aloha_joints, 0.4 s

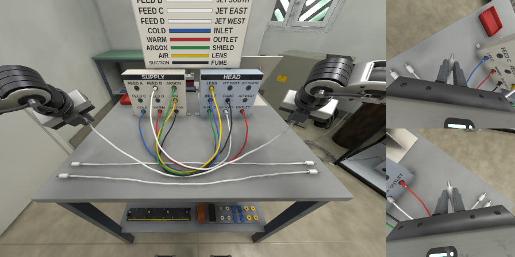R joints 120 62 -119 114 -114 82 -89, 488 -351 142, 44 -36 -82, -62 -78 1, 13. L joints 117 75 -114 119 -118 73 -86, 482 366 142, 57 21 -79, 63 -74 26, 13. Torso joints 343. Base. Head 0 40. Camera 125 0 406, 76 0 -64, 0 -100 0
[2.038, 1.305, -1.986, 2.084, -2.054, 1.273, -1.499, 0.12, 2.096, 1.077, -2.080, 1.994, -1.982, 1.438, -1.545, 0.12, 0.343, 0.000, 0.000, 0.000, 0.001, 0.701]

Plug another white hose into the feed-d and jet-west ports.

[1.981, 1.146, -1.964, 1.899, -1.921, 0.949, -1.690, 0.00, 2.023, 0.951, -2.026, 1.798, -1.929, 1.215, -1.860, 0.00, 0.342, 0.000, 0.000, 0.000, 0.001, 0.700]
